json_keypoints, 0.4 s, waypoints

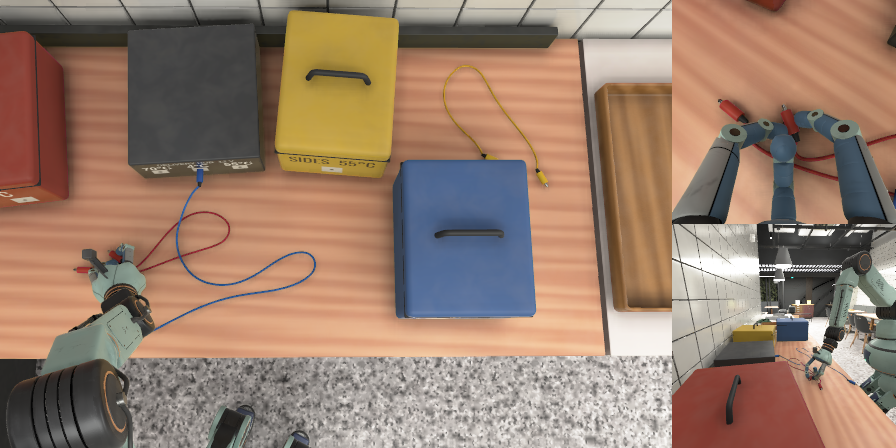R 360 418 6, 31 55 -78, 55 -77 -32, 16, tips 0 -4 138, 21 10 147, 18 -11 95. Base. Camera 414 -34 1192, 17 6 -98, 41 -91 2
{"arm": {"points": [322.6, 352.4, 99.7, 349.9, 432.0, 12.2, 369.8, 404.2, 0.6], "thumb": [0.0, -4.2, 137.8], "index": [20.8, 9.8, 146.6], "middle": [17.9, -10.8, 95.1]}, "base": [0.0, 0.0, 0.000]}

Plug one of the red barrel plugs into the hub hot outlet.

{"arm": {"points": [314.8, 356.9, 112.4, 353.7, 425.8, 21.5, 366.2, 408.6, 16.5], "thumb": [0.0, -5.4, 134.6], "index": [11.3, 5.1, 143.5], "middle": [17.8, -10.8, 95.7]}, "base": [0.0, -0.2, 0.000]}
